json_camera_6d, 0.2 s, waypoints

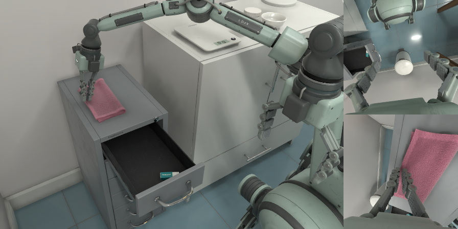R -304 -67 1056, -23 83 51, 81 -13 57, 7. L 221 81 561, -2 77 63, 54 54 -64, 116. Camera 1283, 2 -77 -63
{"right": {"position": [-0.304, -0.067, 1.056], "rotation": [-0.541, -0.543, 0.643, 0.810, -0.129, 0.572], "gripper": 0.007}, "left": {"position": [0.221, 0.081, 0.561], "rotation": [0.840, -0.328, 0.431, 0.542, 0.543, -0.642], "gripper": 0.116}}

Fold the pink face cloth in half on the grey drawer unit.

{"right": {"position": [-0.308, -0.074, 1.045], "rotation": [-0.529, -0.547, 0.648, 0.816, -0.121, 0.565], "gripper": 0.027}, "left": {"position": [0.221, 0.081, 0.561], "rotation": [0.840, -0.328, 0.431, 0.542, 0.543, -0.642], "gripper": 0.116}}
